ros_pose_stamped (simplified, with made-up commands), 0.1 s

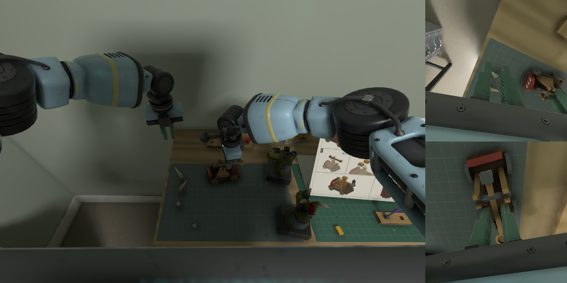R 509 -61 74, 0 0 -100, 98 18 0, 16. L 560 149 172, -1 1 -100, 19 -98 -1, 15. Base. Camera 89 -1 643, 68 0 -73, -1 -100 0
right_pose: {position: {x: 0.5090, y: -0.0606, z: 0.0743}, orientation: {x: -0.640, y: -0.769, z: -0.001, w: 0.001}}
right_gripper: {position: 0.0161}
left_pose: {position: {x: 0.5602, y: 0.1494, z: 0.1724}, orientation: {x: -0.995, y: -0.097, z: 0.003, w: 0.003}}
left_gripper: {position: 0.0149}
base: {forward: 0.0000, left: 0.0000, turn_left: 0.000}

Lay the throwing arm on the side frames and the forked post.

right_pose: {position: {x: 0.5090, y: -0.0616, z: 0.0773}, orientation: {x: -0.640, y: -0.769, z: -0.001, w: 0.000}}
right_gripper: {position: 0.0219}
left_pose: {position: {x: 0.5603, y: 0.1495, z: 0.1732}, orientation: {x: -0.995, y: -0.097, z: 0.002, w: 0.003}}
